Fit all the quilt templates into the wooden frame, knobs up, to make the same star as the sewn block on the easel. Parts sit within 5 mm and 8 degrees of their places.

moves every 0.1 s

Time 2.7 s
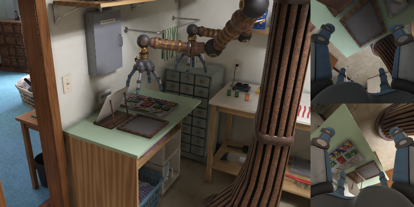C524 R568659782500600500471500404195t500390679i609500679m500609679r391500679e667602810 L486663700500600500529500596195t500610679i610500679m500390679r390500679e590601695

R501500499 L501500498
Rt500506500i494500500m500494500r506500500 L502496496
Rt500512500i489500500m500489500r511500500 L505489492
Rt500511500i489500500m500489500r511500500 L511487480
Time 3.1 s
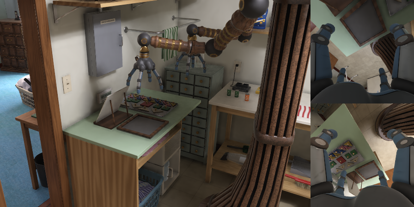C524 R568659782500600500471500404181t500400679i601500679m500601679r399500679e667602810 L488659698500600500530500596195t500610679i610500679m500390679r390500679e591601695

R501500498t500508500i489500500m500489500r511500500 L520491465
Rt500505500i489500500m500489500r511500500 L526497453e520506500
Rt500505500i489500500m500489500r511500500 L530500447e521492511
Rt500506500i489500500m500489500r511500500 L532501445e518489512
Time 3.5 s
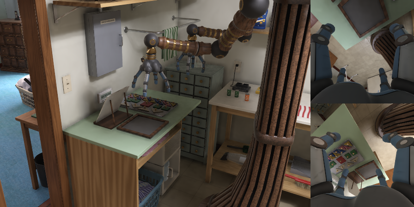C524 R568659782500600500471500404160t500408679i587500679m500587679r413500679e667602810 L499658677499600501530499596195t500610679i610500679m500390679r390500679e599602696

Rt500507500i489500500m500489500r511500500 L532501444e514492509
Rt500508500i489500500m500489500r511500500 L531501443e509489510
Rt500508500i489500500m500489500r511500500 L532501443e506493506
Rt500509500i489500500m500489500r511500500 L532501443e500491507
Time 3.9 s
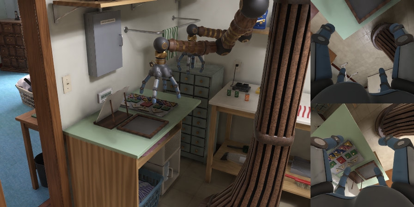C524 R568659782500600500471500404136t500418679i574500679m500574679r426500679e667602810 L512658653499600501530500595195t500610679i610500679m500390679r390500679e605599699

Rt500509500i489500500m500489500r511500500 L532502443e496494504
Rt500509500i488500500m500488500r512500500 L532502444e493498501
Rt500509500i488500500m500488500r512500500 L532501443e486497500
Rt500510500i488500500m500488500r512500500 L532501443e483502496
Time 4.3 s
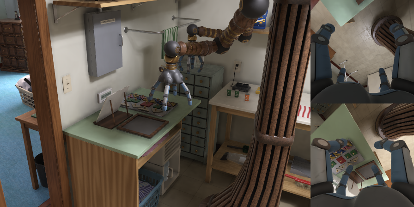C524 R568659782500600500471500404110t500430679i559500679m500559679r441500679e667602810 L525657629499600501530500595195t500610679i610500679m500390679r390500679e602597700

Rt500512500i487500500m500487500r513500500 L532502444e475498496
Rt500512500i487500500m500487500r513500500 L532502443e471502492
Rt500513500i487500500m500487500r513500500 L532501444e463500490
Rt500513499i487500499m500487499r513500499 L532501444e463507482
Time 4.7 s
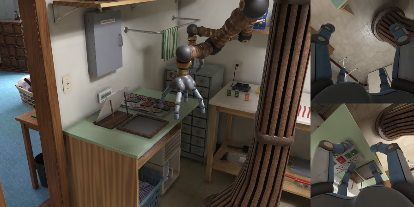C524 R568659782500600500471500404083t500444679i546500679m500546679r454500679e667603810 L537658608499600500530500595195t500610679i610500679m500390679r390500679e589598697

Rt500513499i487500499m500487499r513500499 L531501444
Rt500513500i487500500m500487500r513500500 L531502443
Rt500512500i488500500m500488500r512500500 L532502444
Rt500512500i495500500m500495500r505500500 L532501444
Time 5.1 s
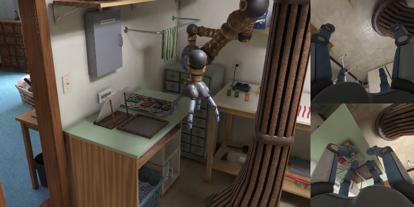C524 R568659782500600500471500404050t500460679i531500679m500531679r469500679e667602810 L551658584500600500530500595195t500610679i610500679m500390679r390500679e576609681

Rt500512500i495500500m500495500r505500500 L532501444
Rt500506500i498500499m500498499r502500499 L529501449e490532446
Rt500505497i487500495m500487495r513500495 L525501456e493526452
Rt500503500i498500500m500498500r502500500 L523501461e484513459
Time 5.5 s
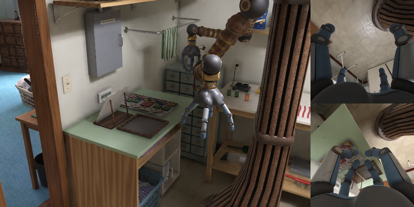C524 R568659782500600500471500404030t500472677i521500677m500521677r479500677e667603810 L564658560500600500530500595195t500610679i610500679m500390679r390500679e570623658

Rt500504499i496500498m500496498r504500498 L522502462e473503462
Rt500510496i489500494m500489494r511500494 L521502462e470499461
Rt500501501i503500502m500503502r497500502 L522501462e473499459
Rt500500501i500500501m500500501r500500501 L522501462e477499458
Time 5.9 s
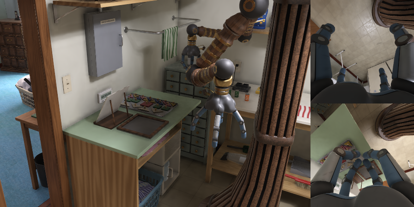C524 R568659782500600500471500404022t500477677i519500676m500519676r481500676e667602810 L573658543500600501530499596195t500610679i610500679m500390679r390500679e558624640

Rt500495503i509500504m500509504r491500504 L522501461e481499456
Rt500498501i505500502m500505502r495500502 L522501462e485499455
Rt500499501 L522501462e489499455
L522501461e493499455
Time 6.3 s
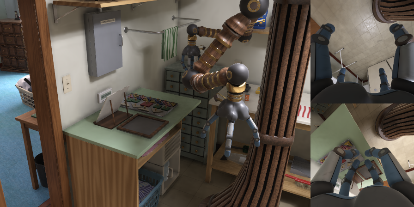C524 R568659782500600500471500404030t500475679i524500679m500524679r476500679e667603810 L582658526500600501530499595195t500610679i610500679m500390679r390500679e552624620

L518501468e494498464
L512501481e493495479
L505501491499500500500e491493491
Le489492497
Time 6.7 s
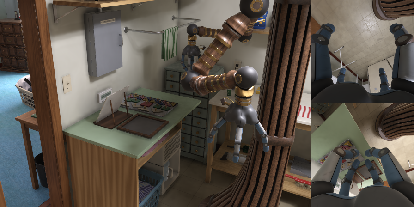C524 R568659782500600500470500404030t500475679i525500679m500525679r475500679e667602810 L587658519500600501530499596195t500610679i610500679m500390679r390500679e549622608

hold
hold
hold
hold
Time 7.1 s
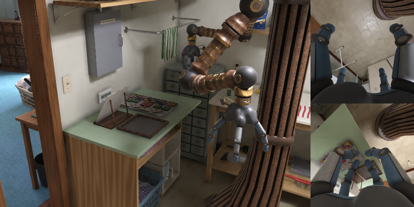C524 R568659782500600500471500404030t500475679i525500679m500525679r475500679e667603810 L586658519500600500530500596195t500610679i610500679m500390679r390500679e547621608

hold
R502501499 L502502499
hold
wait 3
R501501500
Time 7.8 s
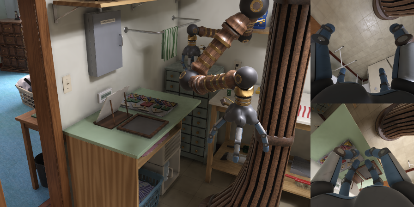C524 R568659782500600500471500404030t500475679i525500679m500525679r475500679e667603810 L587658519500600500530500596195t500610679i610500679m500390679r390500679e547621608

R501501500500501501500
R500501500500502501500
R500500500500502501500e502505495
R499500501500503502500e503508492
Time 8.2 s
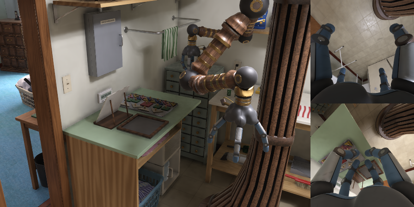C524 R568659782499600500468499405030t500475679i525500679m500525679r475500679e668604809 L587658519500600500530500596195t500610679i610500679m500390679r390500679e547621608

R498501501499503502500e503508492
R498501501499504502500
R498500501500505503500e503510490
R497500501500505503500e504513487
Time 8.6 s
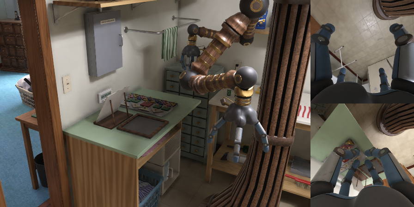C524 R566659783495600499462497408030t500475679i525500679m500525679r475500679e669607805 L587658519500600500530500596195t500610679i610500679m500390679r390500679e547621608

R497500502499506503500e504513487
R497500503499507503500e504513486
R497500504500507504500e504514484
R496499505500508504500e504514483
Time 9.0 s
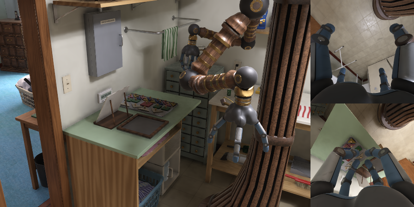C524 R564659784490600498454494411030t500475679i525500679m500525679r475500679e671613799 L587658519500600500530500596195t500610679i610500679m500390679r390500679e547621608

R497499505499509504500e503515481
R497499506499509504500e503516480
R496499507499510505500e502516479
R496498508499511505500e501517477
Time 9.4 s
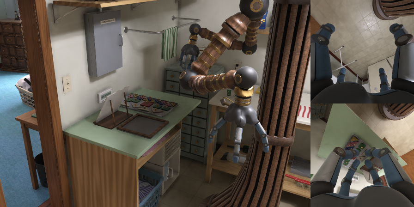C524 R562658787484599498442489419030t500475679i525500679m500525679r475500679e672620790 L587658519500600500530500596195t500610679i610500679m500390679r390500679e547621608

R497498508499511504500e500517475
R498498509500512504500e499516474
R498498511500513505500e498516474
R499497512499513505500e497517473
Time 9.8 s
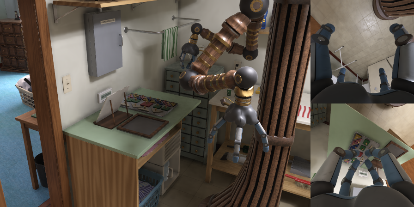C524 R560657792476597501428483433030t500475679i525500679m500525679r475500679e672628779 L587658519500600500530500596195t500610679i610500679m500390679r390500679e547621608

R500497513498513505500e494516471
R501497514499514505500e493515470
R502497514499515504500e491515470
R503497515498516504500e488514470
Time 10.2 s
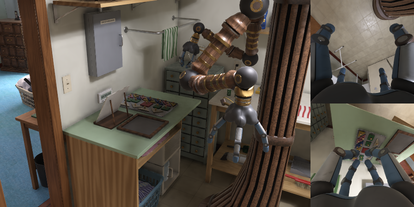C524 R560655799470595504417475451030t500475679i525500679m500525679r475500679e669635766 L587658519500600500530500596195t500610679i610500679m500390679r390500679e547621608

R503497516498516504500e487513470
R505497517498516504500e485512470
R507497517498517504500e483511470
R508497516498517504500e482510470
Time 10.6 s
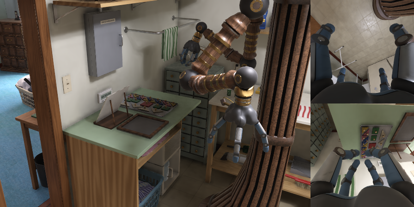C524 R562654807465593508409468474030t500475679i525500679m500525679r475500679e662640752 L587658519500600500530500596195t500610679i610500679m500390679r390500679e547621608

R509498516498517504500e479508471
R510498516497518503500e477507472
R512499516497518503500e475505474
R513499516497518503500e474504474
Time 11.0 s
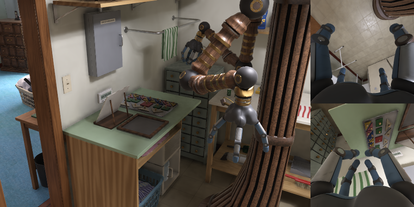C524 R565653813463592512407463497030t500475679i525500679m500525679r475500679e652643740 L587658519500600500530500596195t500610679i610500679m500390679r390500679e547621608

R514499516496518503500e472502476
R515500514496518503500e471500477
R515501512496518503500e470499478
R517500513495519503500e468498481
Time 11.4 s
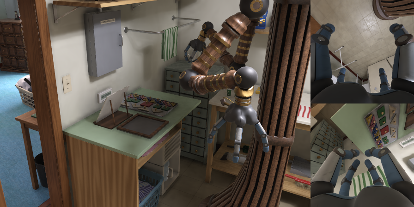C524 R571652820462591517413459525030t500475679i525500679m500525679r475500679e639643730 L587658519500600500530500596195t500610679i610500679m500390679r390500679e547621608

R516501511495518502500e467496484
R516502510495517502500e467495485
R517503509495517502500e467493487
R518503508495517502500e467492489
